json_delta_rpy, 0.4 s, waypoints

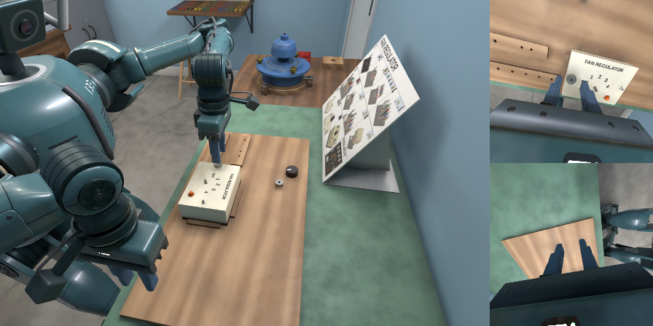R 351 -247 142, 0 0 -100, -100 2 0, 30. L 376 104 111, 0 -1 -100, 0 -100 1, 35. Base. Camera 560 -424 548, -17 74 -65, 98 20 -3

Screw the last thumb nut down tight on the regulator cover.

{"right": {"position": {"x": 0.5, "y": 0.9, "z": -0.6}, "rotation": {"roll": 0.2, "pitch": 0.1, "yaw": 0.0}}, "left": {"position": {"x": 25.5, "y": 0.0, "z": 5.0}, "rotation": {"roll": 0.2, "pitch": 0.5, "yaw": 35.5}}, "base": {"forward": -0.2, "left": 0.0, "turn_left": 0.0}}
